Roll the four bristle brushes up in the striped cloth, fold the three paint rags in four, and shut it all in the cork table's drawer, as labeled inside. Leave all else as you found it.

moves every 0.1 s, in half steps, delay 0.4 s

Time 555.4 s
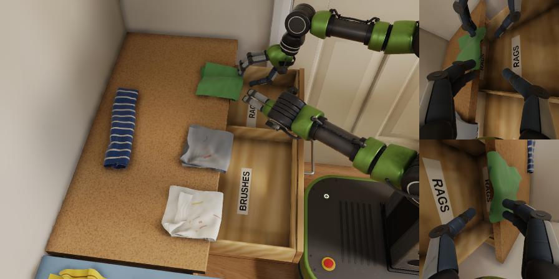C555 R524732471419557485441420509046t500468646i512531647m488531647e635671444 L528730443454549574565575491046t500532645i512469647m488469646e603672345

hold
hold
L502498499
hold
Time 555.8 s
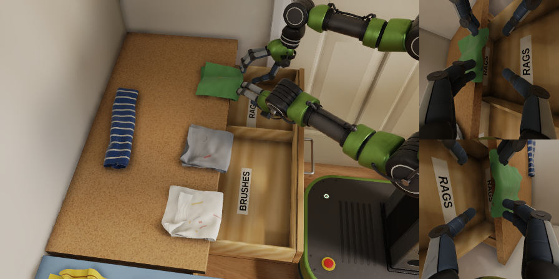C555 R526732474422558477439421509046t500468646i512531647m488531647e632672444 L523733451448549570562578491046t500532645i512469647m488469646e598670352

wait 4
R486492498501500504500t500495500i500505500m500505500 L489490498501500504500t500505500i500495500m500495500
R473486497501500509500 L474484501501500509500
R458486500502500513500m500504500 L459484505502500513500
R453490504502500516500 L453490506502500516500
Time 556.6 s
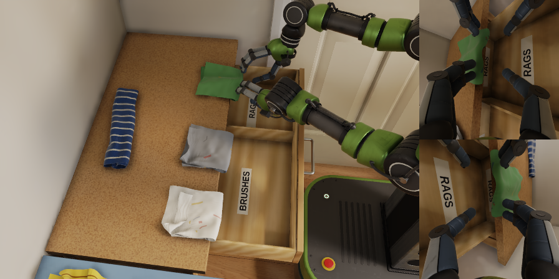C555 R526732474422558476439421508046t500468646i512531647m488531647e632672445 L523733452448549570561578491046t500532645i512469647m488469646e598670352

R450494506502500513500 L450496506502498513500
R452496505501500509500 L453496506503500510500
R459496505 L459498505
R466498504 L465498503501500504500
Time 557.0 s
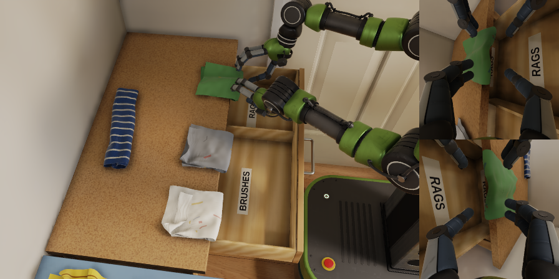C555 R521731474419553477444418508055t500463646i512535647m488536647e630672446 L518731452445545570557582492055t500537645i512465647m488465646e596670354

R480498502
hold
hold
hold
